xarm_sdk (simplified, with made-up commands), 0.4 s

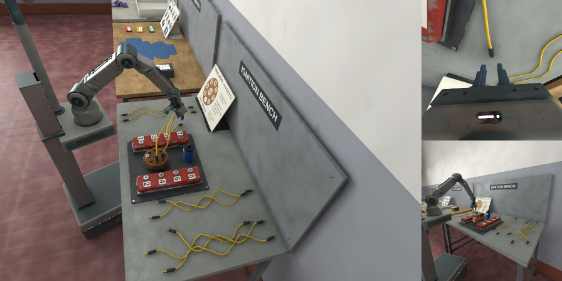R 573 -210 88, 27 9 -96, -30 95 0, 24. Base. Camera -128 -1338 1210, 47 53 -71, 80 -59 9
arm.set_servo_cartesian([573.4, -209.5, 88.2, 179.9, 16.2, -162.6])
arm.set_gripper_position(189)
base.move(0.0, 0.0, 0.0)

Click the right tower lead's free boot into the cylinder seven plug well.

arm.set_servo_cartesian([572.5, -209.4, 77.1, 179.8, 16.5, -162.9])
